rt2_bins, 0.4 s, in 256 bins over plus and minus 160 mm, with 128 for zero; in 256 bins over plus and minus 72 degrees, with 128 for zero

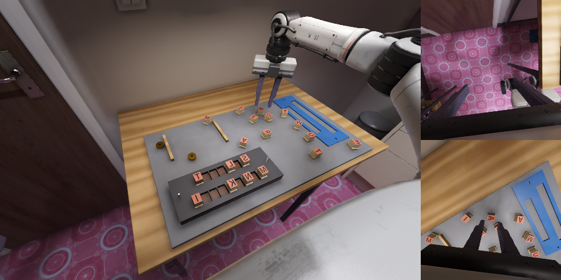R 558 -458 78, -1 1 -100, -63 -78 0, 38. L 350 330 140, 0 0 -100, 1 -100 0, 128. Base. Head -25 47. Camera 142 -34 460, 62 -29 -73, -42 -91 0

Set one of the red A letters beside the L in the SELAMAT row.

0 134 123 127 128 128 131 179 128 128 128 128 128 128 0 128 128 128 128 128
